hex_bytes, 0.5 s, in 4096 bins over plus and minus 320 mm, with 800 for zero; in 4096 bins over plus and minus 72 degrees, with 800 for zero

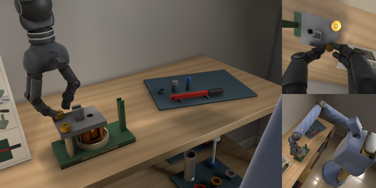R -241 345 615, 0 100 0, -76 1 -65, 22, tips 0 -23 176, 15 20 178, -15 23 178. Camera 481, -2 46 89, 100 4 0

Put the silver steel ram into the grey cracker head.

7FD5BD7137FF8026ECD2F8007F880080082080180080C800
